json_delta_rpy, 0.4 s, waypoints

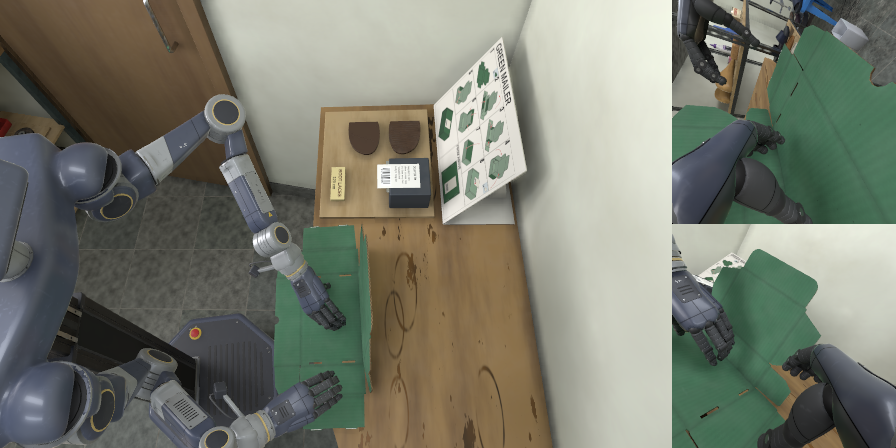R 451 -183 968, 41 29 -86, 82 31 49, 84, tips 15 -2 125, 21 96 126, 4 96 125, -12 98 122, -28 98 106. L 499 21 893, 54 -1 -84, -7 100 -5, 94, tips 15 8 124, 21 -101 125, 4 -102 125, -12 -102 122, -28 -101 104. Base. Camera 564 -340 2022, -2 46 -89, 99 -11 -8

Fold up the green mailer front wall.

{"right": {"position": {"x": -69.7, "y": 24.5, "z": -22.7}, "rotation": {"roll": -3.5, "pitch": -1.6, "yaw": 1.3}, "grip": 0.84, "thumb": {"thumb_x": -0.1, "thumb_y": 1.7, "thumb_z": 0.1}, "index": {"index_x": 0.0, "index_y": -1.3, "index_z": -0.1}, "middle": {"middle_x": 0.0, "middle_y": -1.7, "middle_z": 0.0}, "ring": {"ring_x": 0.0, "ring_y": -4.1, "ring_z": 0.0}, "little": {"little_x": 0.0, "little_y": -3.0, "little_z": 1.5}}, "left": {"position": {"x": 13.3, "y": 19.4, "z": -0.3}, "rotation": {"roll": 0.3, "pitch": 10.3, "yaw": 3.3}, "grip": 0.92, "thumb": {"thumb_x": 0.0, "thumb_y": -3.0, "thumb_z": 0.5}, "index": {"index_x": 0.0, "index_y": 4.2, "index_z": 0.2}, "middle": {"middle_x": 0.0, "middle_y": 4.2, "middle_z": 0.0}, "ring": {"ring_x": 0.0, "ring_y": 4.0, "ring_z": 0.0}, "little": {"little_x": -0.1, "little_y": -0.8, "little_z": 0.1}}, "base": {"forward": -0.1, "left": 0.0, "turn_left": 0.0}}
